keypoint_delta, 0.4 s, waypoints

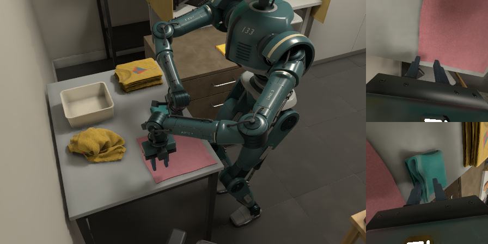R -60 939 1076, -23 79 57, -24 -61 75, 30. L -85 924 767, -1 100 0, 93 1 38, 35. Base. Camera 988, 0 68 73, 100 0 0

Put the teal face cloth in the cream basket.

R502482491515515467509523481 L500500501500500498500500498 B500500500
